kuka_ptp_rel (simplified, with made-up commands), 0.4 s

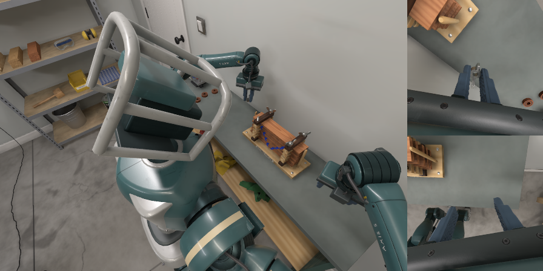R joints 115 74 -93 128 -81 91 39, 376 -278 218, 25 7 -97, 26 -97 0, 64. L joints 93 43 -85 87 -88 97 -105, 517 230 149, 0 1 -100, -51 86 0, 17. Torso joints 407. Base. Camera 6 -294 750, 27 59 -76, 84 -53 -11

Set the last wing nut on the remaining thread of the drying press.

R: PTP_REL {A1 0.01, A2 -0.01, A3 0.02, A4 0.03, A5 0.01, A6 0.02, A7 0.05}
L: PTP_REL {A1 3.30, A2 -6.91, A3 2.02, A4 6.54, A5 3.95, A6 2.66, A7 43.28}
L: GRIP(0.0)
